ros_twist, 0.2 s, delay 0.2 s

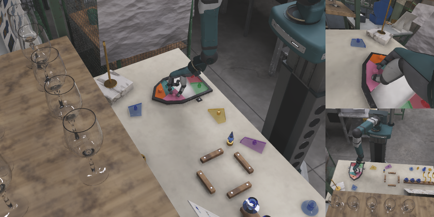R 527 -144 35, 31 27 -91, 65 -76 0, 12, tips 15 27 124, 15 63 125, 7 45 63. Camera 989 911 1151, -24 -64 -73, -93 37 -1

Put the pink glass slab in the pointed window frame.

twist: {linear: {x: 0.021, y: 0.000, z: 0.070}, angular: {x: 0.01, y: -0.04, z: -0.03}}
gripper: {position: 0.019}
thumb: {thumb_x: 0.000, thumb_y: -0.006, thumb_z: 0.000}
index: {index_x: 0.000, index_y: 0.012, index_z: 0.000}
middle: {middle_x: 0.000, middle_y: -0.001, middle_z: 0.019}
